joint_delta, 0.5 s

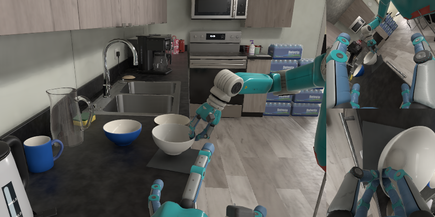R joints 3 70 -8 130 -126 76 -87, 395 -403 84, 47 3 -88, 55 -79 26, 3, tips 0 -8 118, 8 0 122, 0 9 122, -7 0 121. L joints 33 25 -11 92 -61 90 -152, 401 103 221, -35 -93 -7, -94 35 1, 126, tips 0 73 123, 73 0 123, 0 -73 123, -73 0 123. Torso joints 540. Camera 433 417 456, 8 -95 -31, -100 -8 0

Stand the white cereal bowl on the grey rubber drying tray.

R489479479463497465476497t500505497i487500492m502488492r509500495 L501499499497500500499500
